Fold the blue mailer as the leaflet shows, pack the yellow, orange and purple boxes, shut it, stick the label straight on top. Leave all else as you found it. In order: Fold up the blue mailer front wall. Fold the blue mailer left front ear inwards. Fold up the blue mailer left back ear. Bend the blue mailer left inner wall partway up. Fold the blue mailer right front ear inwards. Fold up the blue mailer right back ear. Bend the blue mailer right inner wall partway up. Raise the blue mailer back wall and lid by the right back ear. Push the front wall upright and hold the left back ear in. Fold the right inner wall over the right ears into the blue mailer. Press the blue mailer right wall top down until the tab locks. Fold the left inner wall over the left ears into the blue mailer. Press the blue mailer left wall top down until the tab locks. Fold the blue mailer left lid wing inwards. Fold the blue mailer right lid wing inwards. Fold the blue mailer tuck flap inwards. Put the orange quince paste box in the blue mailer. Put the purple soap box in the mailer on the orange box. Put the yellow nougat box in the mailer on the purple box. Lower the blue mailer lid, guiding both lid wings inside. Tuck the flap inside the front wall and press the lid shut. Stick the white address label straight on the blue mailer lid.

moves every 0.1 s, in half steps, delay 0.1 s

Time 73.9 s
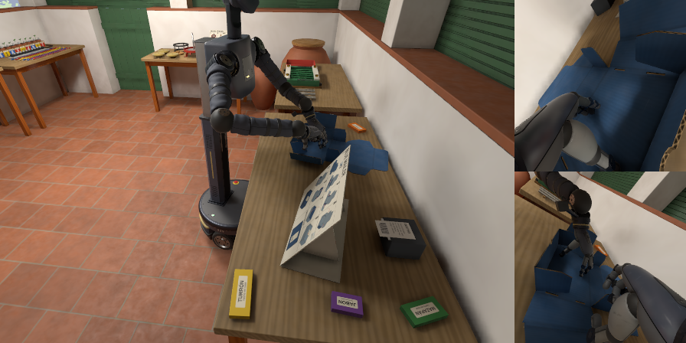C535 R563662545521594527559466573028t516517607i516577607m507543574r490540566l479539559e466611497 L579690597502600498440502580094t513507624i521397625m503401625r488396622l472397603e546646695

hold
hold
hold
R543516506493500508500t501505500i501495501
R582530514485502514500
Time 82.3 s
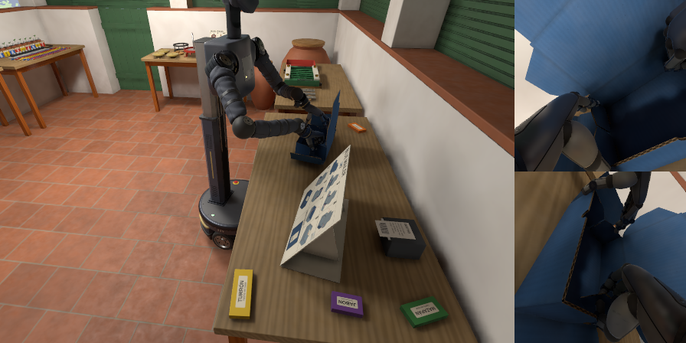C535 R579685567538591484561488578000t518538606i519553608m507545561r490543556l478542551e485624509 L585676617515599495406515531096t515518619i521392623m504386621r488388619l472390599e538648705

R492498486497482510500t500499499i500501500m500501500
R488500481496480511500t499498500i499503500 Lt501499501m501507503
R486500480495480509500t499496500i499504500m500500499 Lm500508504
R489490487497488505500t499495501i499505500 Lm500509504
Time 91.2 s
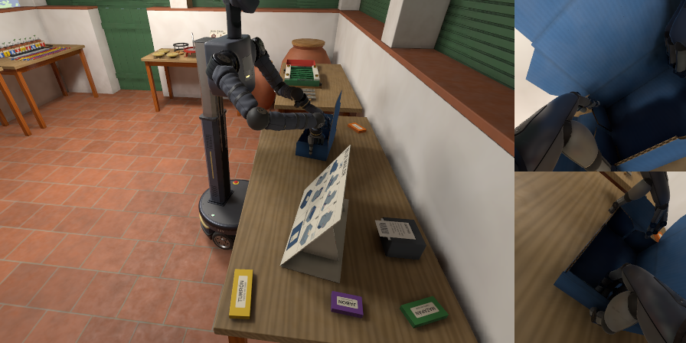C535 R570685564495599486534515593024t515531623i521570625m504570625r488568621l472568609e499616512 L585675617515599495406516532096t516518620i521392623m504388622r488388619l472390599e539648705

R496500484531496490500t501514496i500484496r500497499
R496500484534498490500t501515496i500483496m500492498r500496499l500498500 Lt500498500
R496500486535498488500t501515495i499483495m500492497r500496499
R498500487537496489500t501516494i499482494m500491497l500498500 Lm501509502
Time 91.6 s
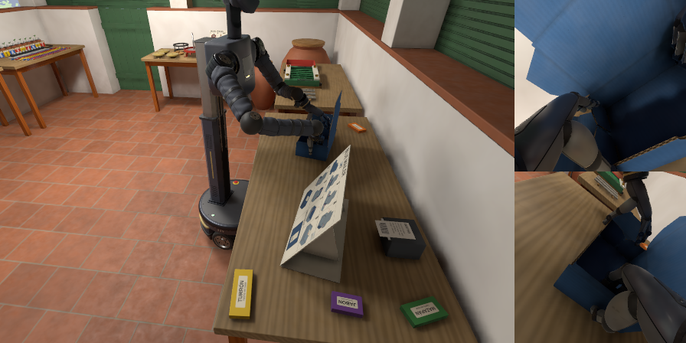C535 R569685563502600507532492595019t515534623i521568626m504568625r488566621l472566610e492620510 L585675617515599495406516532096t516518620i521392623m503388622r488388619l472390599e539648705

R498500487537498489500t502517494i499481494r500496499 L499516502
R500498488534500490500t502517494m501491497 Lt499499500
R501498491526500492500t502518494i500480494m501491497r500496499l501497499 Lm501508503
R502498492515500495500t502519493i500480493m501491497r501495499 Lm501508503
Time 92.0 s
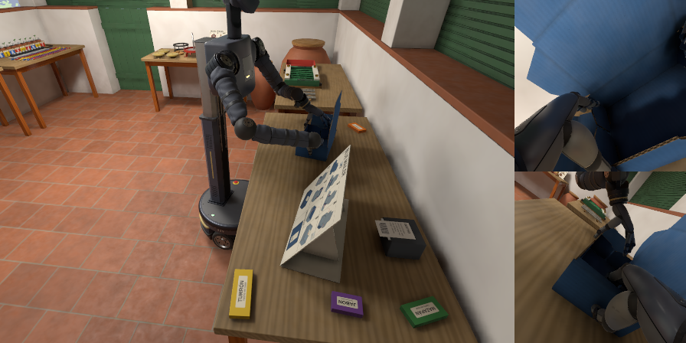C535 R569684562510594532528466590016t515535622i520567626m504566625r487565621l472564610e486627512 L585676617515599495407516532096t516518620i521392623m504389622r488388619l472390599e538648705

R501498494506502497500t502521492l500497499 Lt498499501
hold
hold
hold
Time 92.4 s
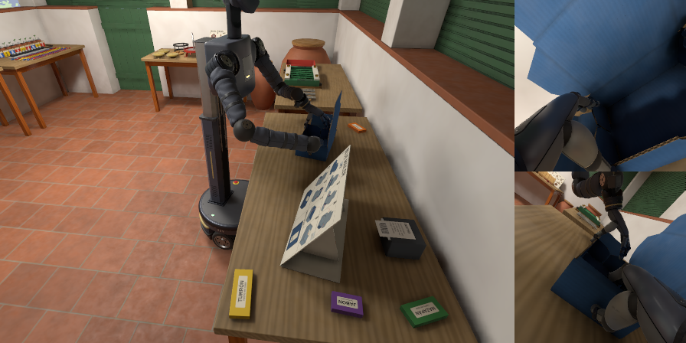C535 R569684562511592538528461588015t515535622i522566626m504565625r488564621l472564609e485629512 L585675617515599495406516532096t515518620i521392623m504388622r488388619l472390599e538648705

R507496504492508502500t501515495i499485495m500493497r500496499l500498500 Lm501507503
R509494512480514507500t500505499i500495499m500498499r500499500l500499500e501472482
R510496515474512508500t500500499i500501500m500501500r500501500l500501500e515466483 Lt499498500
R509502512471504511500t500500499i500504500m500503500r500503500l500503500
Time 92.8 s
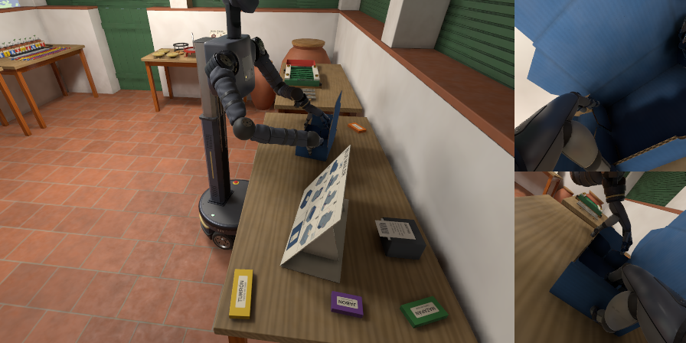C535 R569684563510596526534472590018t514532623i522565626m504565625r488564621l472564609e486626510 L585675616515599495406516532096t514518620i521392623m505388623r488388619l472390599e538648705

R509508512470500512500i500504500m500503500r500503500 Lt500499500m500508502
R507510511469500514500l500502500
R507510509467500513500t500504499 Lt501500500
R505512507468500511500t500497501i499496500m500501500r500498500 Lm499507502
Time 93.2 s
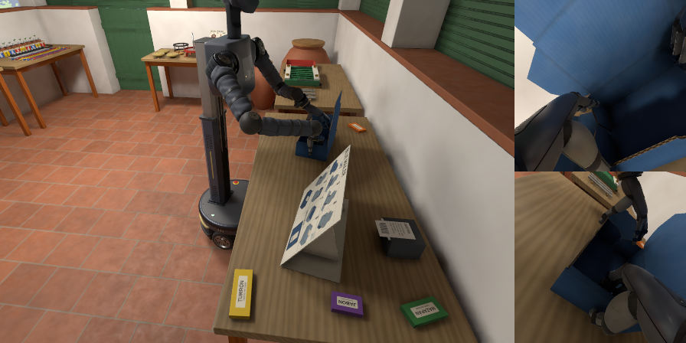C535 R570685564500600502537498593025t515528623i522569626m504568625r488567621l472567609e492619510 L585675617516599495407516532096t514517620i521392623m505388622r488388619l472390599e538648705

R502510504475498511500t501508499i499493499m500498500r500496500l500498500
R501506498484496507500t502521495i499488497m500494499
R500502496492496502500t504531489i499486495m500492497l500499500
R500498496500496500500t503527489i500486495r500496499
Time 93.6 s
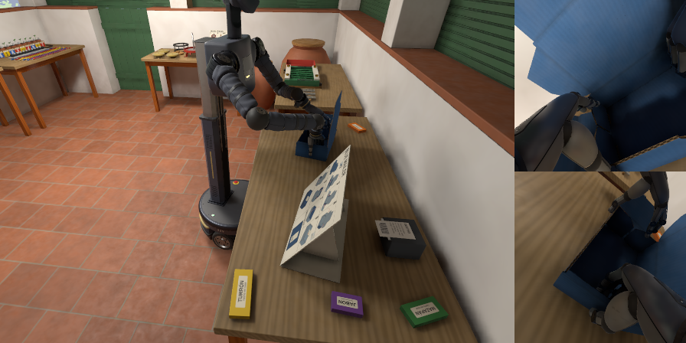C535 R570686564495599486535515593020t515531623i521566625m504566625r488565622l472565609e499616512 L585675617515599495407516532096t515518620i521392623m504388622r488388619l472390599e538648705

R500496496514496496500t503526490i500484495m500492498r500495498l500498500
R500496496525498494500i500483495m500492498r500494498
R500496493531498490500t502523491 Lt501500501
R499496490533496487500r500496499 Lm501507502
